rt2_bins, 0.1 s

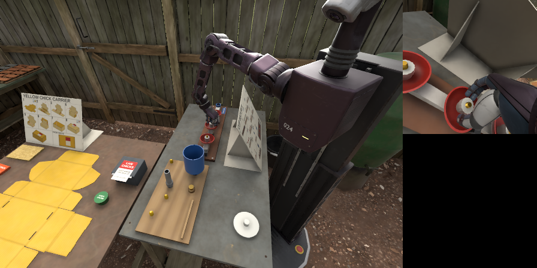R 107 -493 102, 8 -11 -99, -59 80 -14, 34, tips 13 16 104, 20 63 105, 5 63 105, -9 34 55, -18 33 50. Base. Camera 603 221 758, -39 -65 -65, -85 53 -3

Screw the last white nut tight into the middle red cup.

0 128 128 128 128 129 171 146 128 128 128 128 128 128 128 128 128 128 128 128 128 128 128 128 128 128
